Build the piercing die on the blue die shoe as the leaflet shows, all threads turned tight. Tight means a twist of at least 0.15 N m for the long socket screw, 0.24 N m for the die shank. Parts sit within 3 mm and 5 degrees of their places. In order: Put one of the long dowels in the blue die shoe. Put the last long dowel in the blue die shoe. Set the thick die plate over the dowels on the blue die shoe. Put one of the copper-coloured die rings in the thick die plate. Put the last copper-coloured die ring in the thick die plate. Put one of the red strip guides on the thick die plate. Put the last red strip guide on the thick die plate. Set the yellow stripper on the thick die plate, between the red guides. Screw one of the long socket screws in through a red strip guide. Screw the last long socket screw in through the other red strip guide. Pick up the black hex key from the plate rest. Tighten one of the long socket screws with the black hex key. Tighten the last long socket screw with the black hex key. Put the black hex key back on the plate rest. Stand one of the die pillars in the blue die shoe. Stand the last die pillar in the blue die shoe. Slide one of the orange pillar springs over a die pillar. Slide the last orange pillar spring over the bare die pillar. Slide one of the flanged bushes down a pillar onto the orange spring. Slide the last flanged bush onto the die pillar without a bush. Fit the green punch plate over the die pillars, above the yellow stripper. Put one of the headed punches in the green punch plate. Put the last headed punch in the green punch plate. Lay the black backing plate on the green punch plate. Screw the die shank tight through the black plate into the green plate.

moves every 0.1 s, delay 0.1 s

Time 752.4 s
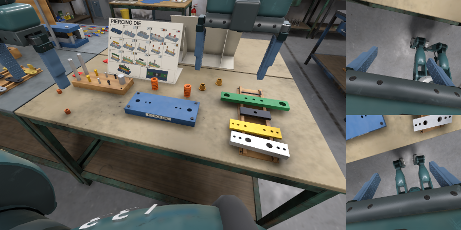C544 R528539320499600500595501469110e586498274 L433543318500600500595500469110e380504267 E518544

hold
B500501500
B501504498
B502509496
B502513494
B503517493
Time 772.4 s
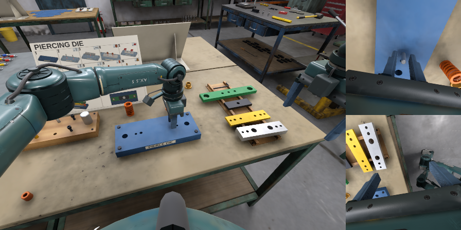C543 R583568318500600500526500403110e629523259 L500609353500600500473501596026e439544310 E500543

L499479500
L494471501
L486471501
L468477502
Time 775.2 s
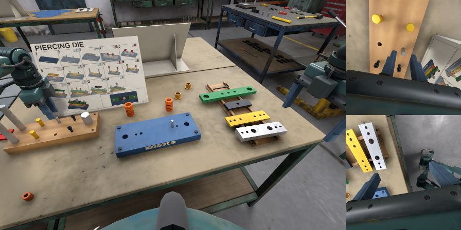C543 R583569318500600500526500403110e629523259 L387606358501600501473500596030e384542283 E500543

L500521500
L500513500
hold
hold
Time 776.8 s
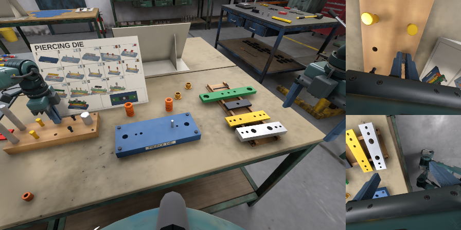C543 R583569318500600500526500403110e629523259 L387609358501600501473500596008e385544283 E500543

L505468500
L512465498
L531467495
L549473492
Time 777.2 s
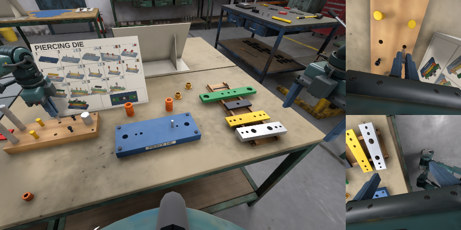C543 R583569318500600500526500403110e629523259 L391597357501600501473499596008e383539282 E500543

L560481491
L564486490e508492509
L565493489e511493512
L565499489e515496516
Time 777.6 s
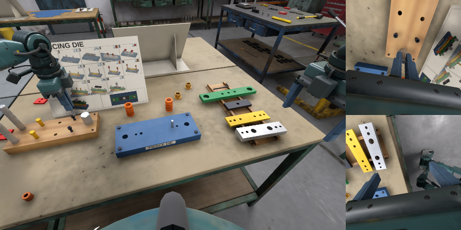C543 R583569318500600500526500403110e629523259 L419589353500600501473499596008e386535285 E500543

L566504489e519499519
L566509489e522500520
L565513489e526502522
L563515490e529506523
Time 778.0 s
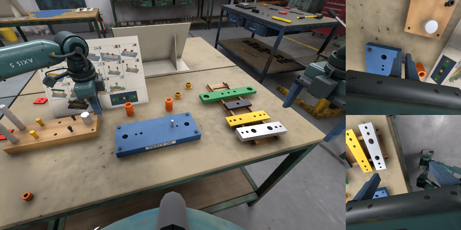C543 R583569318500600500526500403110e629523259 L443591349500600500473500596008e395534294 E500543

L558517490e529509521
L551518491e528508518
L537517494
L523513496
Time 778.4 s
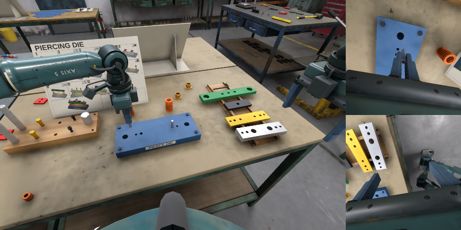C543 R583569318500600500526500403110e629523259 L468599345500600500473500596008e407538301 E500543

L510507498
hold
hold
L500503501500499500500
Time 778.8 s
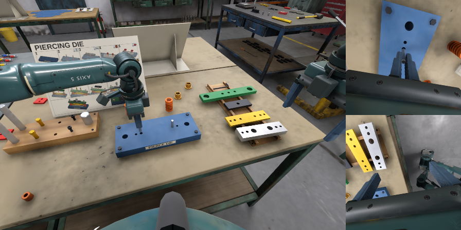C543 R583569318500600500526500403110e629523259 L470601344501600500473500596008e408539302 E500543

L501507501
L501509501
L500509500
L500511500
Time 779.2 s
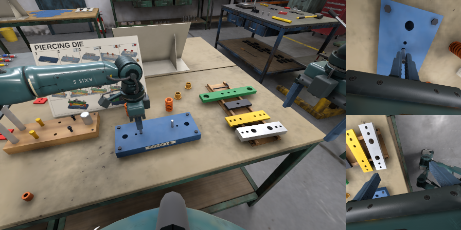C543 R583569318500600500526500403110e629523259 L471605344501600500472500596008e409541303 E500543

L500513500
L500512500
L500509500
hold
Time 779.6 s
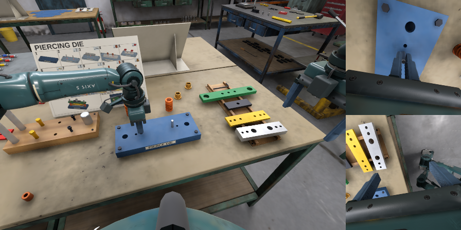C543 R583569318500600500526500403110e629523259 L471609344501600500472500596008e409543303 E500543

hold
hold
L500502500500500500518
hold
hold
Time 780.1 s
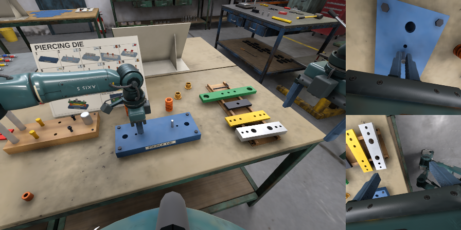C543 R583569318500600500526500403110e629523259 L471609344501600500472500596019e409543303 E500543

hold
hold
hold
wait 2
R500508507500500500460 L500488500
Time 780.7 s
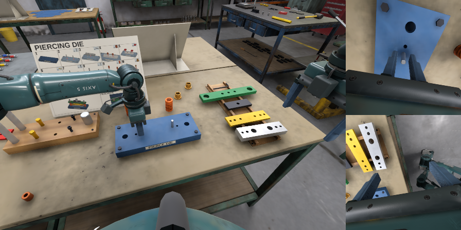C543 R583569318500600501526501403110e629523259 L471609344501600500472500596026e409543303 E500543

R501518515500501500460 L499475500
R502530525500502500460 L493465497500502500500
R502539533500502500500 L482462492500505500500
R502547539500502500500e486503530 L467462484500510500500
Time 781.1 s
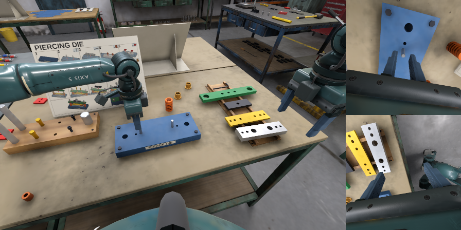C543 R583583330500600500523500403074e626524266 L466594342501600501477500597026e405537300 E500543

R502550541501502500500e483505533 L454466477499514500500
R502547539501502500500 L446469474499516500500
R502542535501502500500 L444472472499516500500
R502532526 L444473472499516501500
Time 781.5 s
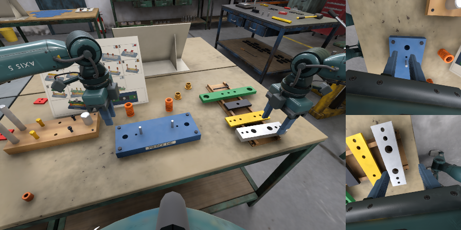C543 R584602345500600500520500402066e619528279 L444582331501600500499500600026e387533286 E500543

R501522517501501500500 L444473472499517501500
R501511508 L446474473499516500500
L451478475499514500500
L463483482499511501500
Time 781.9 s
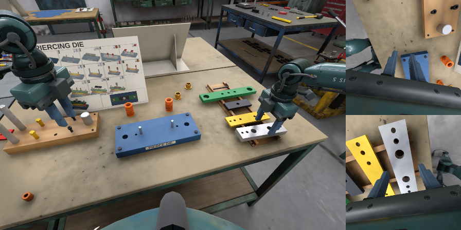C543 R584606348500600500520500402066e616531283 L422572320501600501521499598026e374532267 E500543

L476489488499508501500
R500500501 L488494495
hold
hold
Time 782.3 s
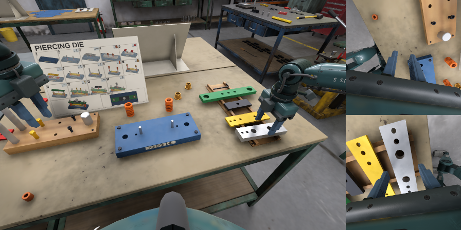C543 R584606348500600500520501402066e616531283 L418570318500600500526500597026e372533262 E500543

L500501500500500500500
hold
R500501500
R499509500
R499518500501500501500
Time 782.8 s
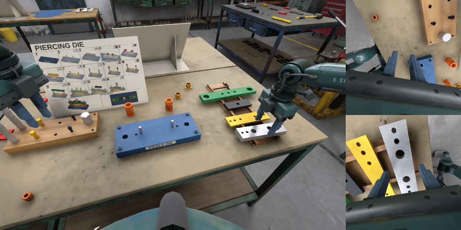C543 R584607348500600501520501402066e616531283 L418570318500600500526500597026e372533262 E500543

R500522499
R500519499
R500511500
hold
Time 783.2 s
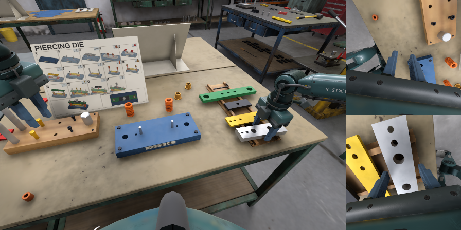C543 R584615348499600501520501402066e616534284 L418570318500600500526500597026e372533262 E500543

R500500500
hold
R500500500500500500460
R500500500500500500460
R500500500500500500460
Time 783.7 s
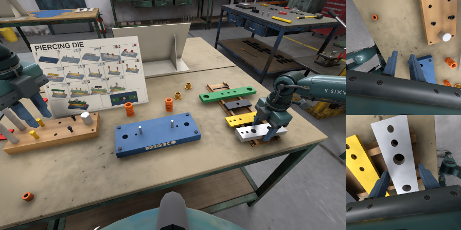C543 R584615348499600501520502402055e616534284 L418570318500600500526500597026e372533262 E500543

R500500500500500500460
R500500500500500500490
R500500500500500500490
R500500500500500500490
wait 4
R499490500
R496479500
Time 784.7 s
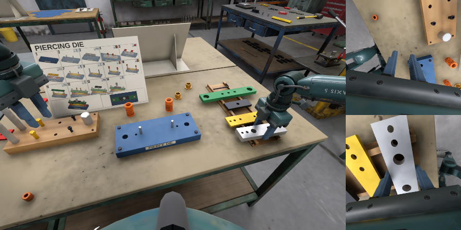C543 R584615348499600501520501402050e616534284 L418570318500600500526500597026e371533262 E500543

R479469502e495484503
R459466502e487481511
R442469501500498500500e478485520
R434475501e471488525
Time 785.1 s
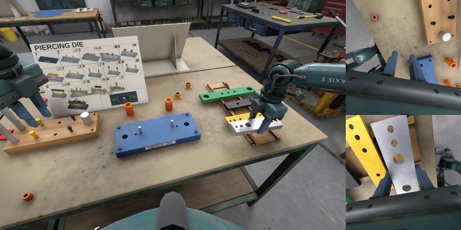C543 R570604348499600501520501402050e611528288 L418570318500600500526500597026e371533262 E500543

R431482501e466489526 L500500499
R430486500501498500500e461491527
R430487500e459494525
R431488500500498501500e454494524
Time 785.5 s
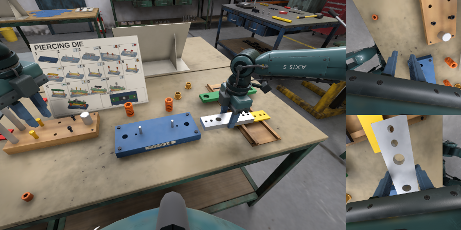C543 R537599348499600501523501403050e595525299 L418569318500600500526500597026e372533262 E500543

R431490500e450496522
R430490501501498500500e447498519
R430492500501498500500e444501516
R431494500e442504512
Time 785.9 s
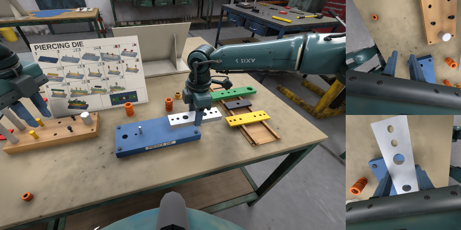C543 R511597348499600501525501403050e573525307 L418570318500600500526500597026e372533262 E500543

R436498500500499501500e443505507
R442501500
R458503500501499500500
R474505500501499500500
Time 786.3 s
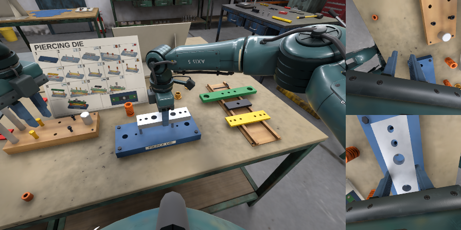C543 R487599348499600500526500403050e551528309 L418569318500600500526500597026e372533262 E500543

R490502501
hold
hold
hold
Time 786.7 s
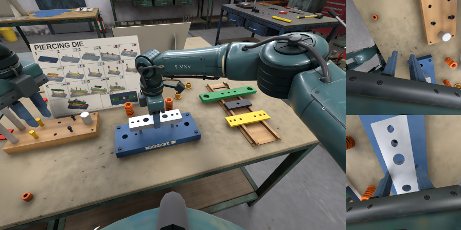C543 R484600348499600501526501404050e548530309 L418569318500600500526500597026e372533262 E500543

hold
hold
R501495500
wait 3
R500500499
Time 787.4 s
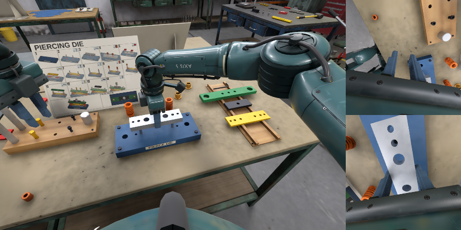C543 R485600348499600501526501404050e548530309 L418569318500600500526500597026e372533262 E500543

R499504499500499500500
R499507499
R500507500
R500512499
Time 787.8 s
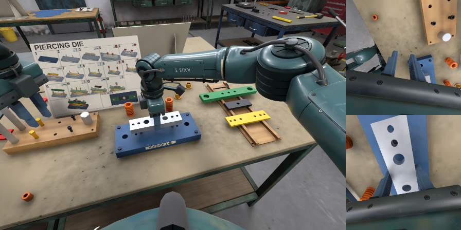C543 R485605348499600501527501404050e548532309 L418569318500600500526500597026e372533262 E500543

R500517499
R499515499
R500508500
R500501500
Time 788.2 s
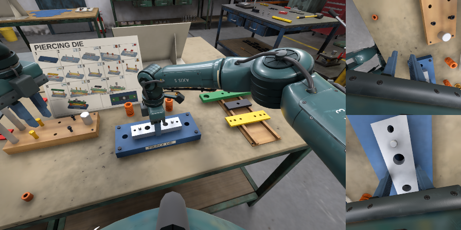C543 R484611348499600500527501404050e547536309 L418569318500600500526500597026e372533262 E500543

hold
hold
R500498499500500500518
R500501499
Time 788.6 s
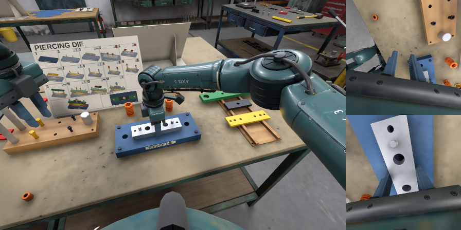C543 R484611348499600501527501404052e547536310 L418569318500600500526500597026e372533262 E500543

hold
hold
hold
hold
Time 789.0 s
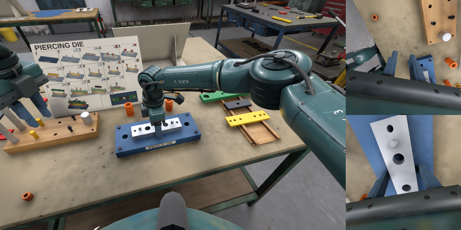C543 R484612348499600501527501404068e547537310 L418569318500600500526500597026e372533262 E500543

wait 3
R500501500
hold
hold
R500498500 L498501500500500500514
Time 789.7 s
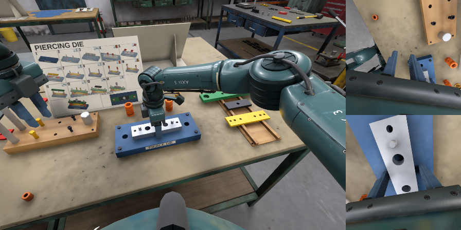C543 R484612348499600501527501404068e547537310 L418569318500600500526500597026e372533262 E500543

R500489500 L490505499500498500500
R501478500 L479510497500495500500
R508469498 L465517494500491500500
R518466494 L453523491500488500500
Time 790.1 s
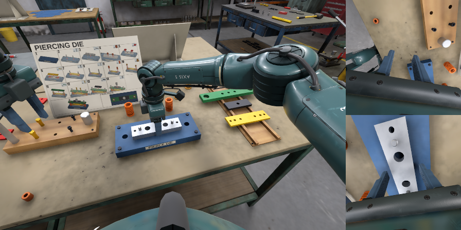C543 R486604348499600501527501404068e549532310 L410573317500600500519500598040e369535256 E500543

R536468489 L444527490500487500500
R551473484 L441528490501486500500
R561476482499501500500e562475489 L440529490501486500500
R563479480e562478483 L440529490500486500500
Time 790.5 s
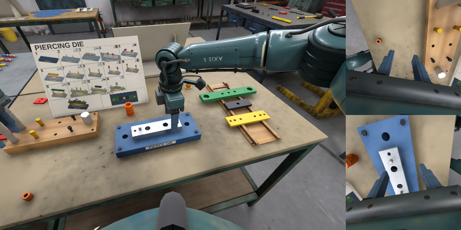C543 R508591341498600501527502404068e571522307 L382587312501600501496499600040e366539240 E500543

R563482480e560483478 L441531490500486501500
R564483480499500499500 L443535490500486501500
R564482480 L451537491501488501500
R565482480 L459538493501490500500
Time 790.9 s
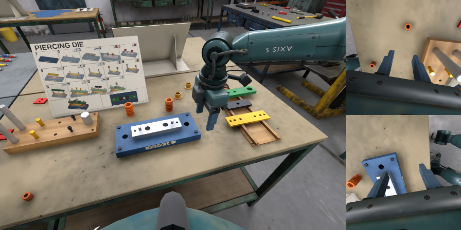C543 R531584334499600501527502404068e596516296 L362600309501600501479499598040e366540234 E500543

R564482480 L472532496501493500500
R564482480 L484523498500496501500
R564482480498500499500e543504454 L494512499
R564482480e538506452
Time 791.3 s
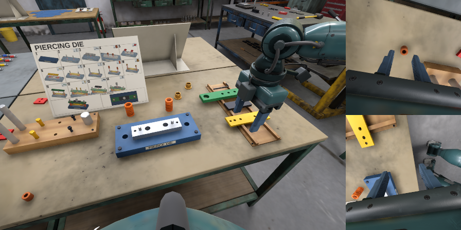C543 R558577326499600501527501404068e617517278 L353610307500600501472499596040e366540234 E500543

R559483482
R553486484
R541489488
R527493492
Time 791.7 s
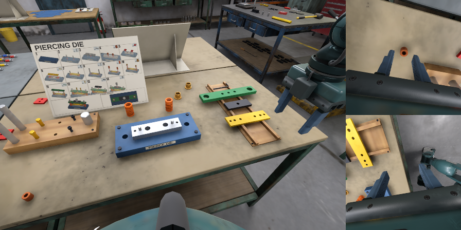C543 R579570319499600500527501404068e628522261 L353610307500600501472499596040e365541234 E500543

R514496496
hold
hold
hold
L500507501500500499500
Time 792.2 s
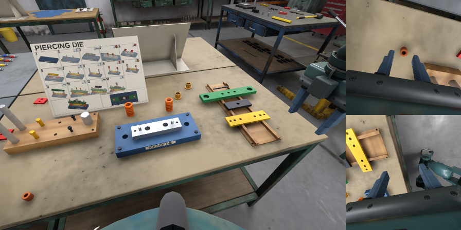C543 R583569318500600500527500404068e629523259 L354610307500600501472499596040e366541234 E500543

L500514502
L501517501
L501514501
L500508500
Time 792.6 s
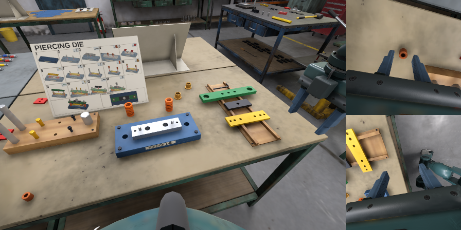C543 R583569318500600500527500404068e629523259 L354615308501600501472499596040e366541236 E500543

hold
hold
hold
L500500500501500500460
hold
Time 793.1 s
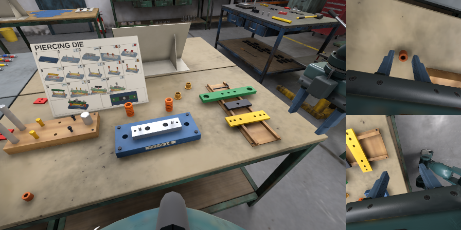C543 R583570318500600500527500404068e629523259 L354617308501600501472499596040e366541236 E500543

hold
hold
hold
hold
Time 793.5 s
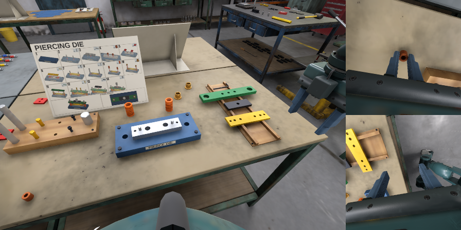C543 R583569318500600500527500404068e629523259 L354617308501600502472498596019e366541236 E500543

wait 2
L500488500
L501476501
L505466502
L512464504
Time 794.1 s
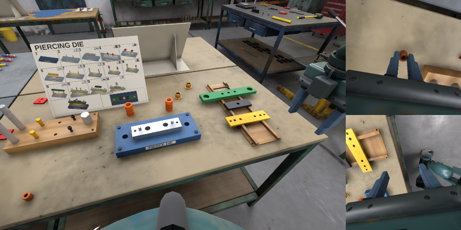C543 R583569318500600500527500404068e629523259 L355608308501600502472498596019e366540234 E500543

L526469509
L542480513
L556489517
L563494520
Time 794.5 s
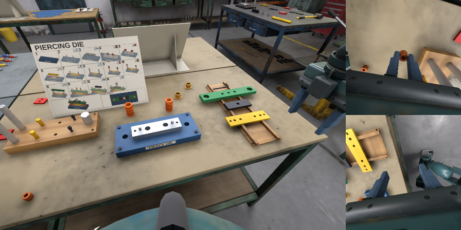C543 R583569318500600500527500404068e629523259 L367599312500600502472498596019e366540238 E500543

L566496521
L568498521
L568498520e508500542
L567498520e512498545
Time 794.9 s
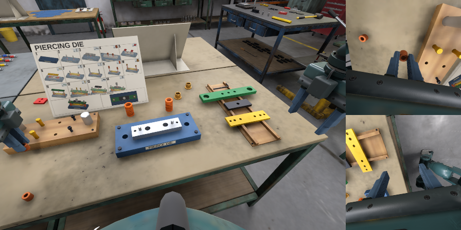C543 R583569318500600500527500404068e629523259 L399598322500600501473499596018e368541253 E500543

L567497521e517498548
L567498520
L567498520
L567498521
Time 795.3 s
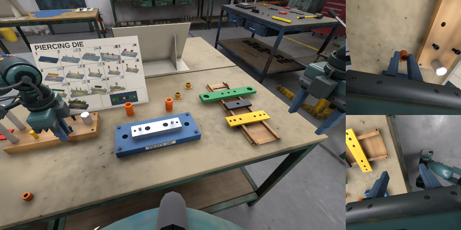C543 R583569318500600500527500404068e629523259 L423597329501600501473499596018e377541274 E500543

L567498521
L567498520e542498546
L567498520e547497543
L567498521e551498539
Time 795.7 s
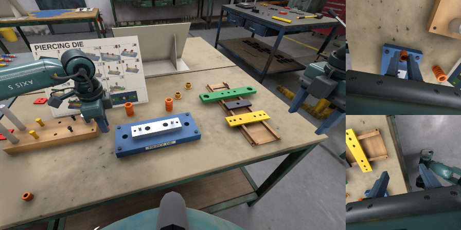C543 R583569318500600500527500404068e629523259 L452596338501600501472500596018e395540294 E500543

L567498521501500499500e554499534
L567499521
L562503519
L555509517
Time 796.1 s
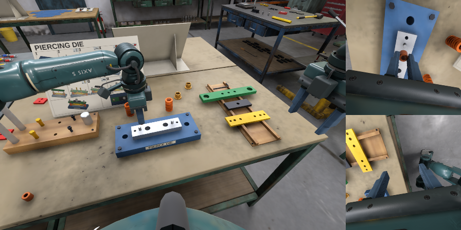C543 R583569318500600500527500404068e629523259 L480595346501600500472500596018e419541307 E500543

L537514512
L518516506
L505511503
hold
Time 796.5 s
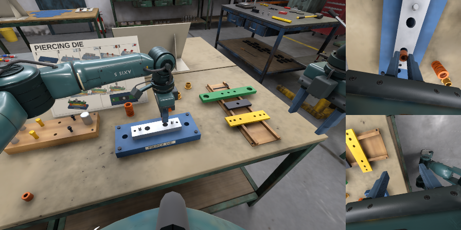C543 R583569318500600500527500404068e629523259 L494601351502600501472500596018e430543309 E500543

hold
hold
L499504500500499500500
L498508500499499500500
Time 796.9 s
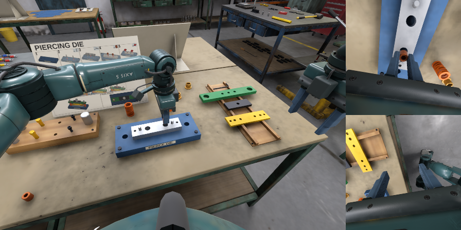C543 R583569318500600500527500404068e629523259 L494602351502600501472499596018e430544309 E500543

L498510500
L500509500
L500509500
L500509500
